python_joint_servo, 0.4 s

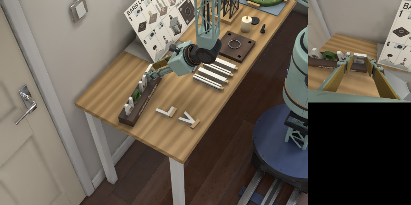R joints -49 45 137 39 -50 2, 620 426 884, 74 11 -67, 15 -99 0, 51. Torso joints 126. Base. Camera -194 1442 2334, 39 -47 -79, -83 -56 -7
arm.servo_j([-0.850, 0.786, 2.399, 0.675, -0.875, 0.041])
arm.gripper.move(0.051)
torso.move(0.126)
base.move(0.000, 0.000, 0.000)

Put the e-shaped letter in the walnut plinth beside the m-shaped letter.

arm.servo_j([-0.851, 0.792, 2.400, 0.671, -0.885, 0.048])
arm.gripper.move(0.066)
